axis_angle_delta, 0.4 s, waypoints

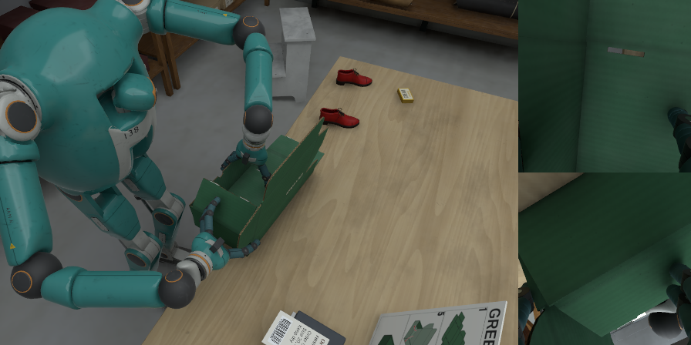R 478 -159 896, 10 94 -32, -85 25 46, 125, tips 0 -71 145, 12 71 146, -12 70 147. L 431 46 830, -16 1 -99, 97 -16 -16, 126, tips 0 72 146, 12 -73 147, -12 -75 146. Base. Camera 721 -620 1674, -23 62 -75, 94 34 -1

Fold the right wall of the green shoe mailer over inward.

right position: 0.0 1.8 -1.3; rotation: -0.59 -0.78 -0.20 13.9; gripper: 10.9; thumb: 0.0 0.6 0.2; index: 0.0 -0.2 0.1; middle: 0.0 0.0 0.1
left position: -0.1 0.3 -0.9; rotation: 0.42 0.85 0.31 2.3; gripper: 12.6; thumb: 0.0 0.1 0.0; index: 0.0 0.1 0.1; middle: 0.0 0.3 0.2
base: 0.0 0.0 0.0
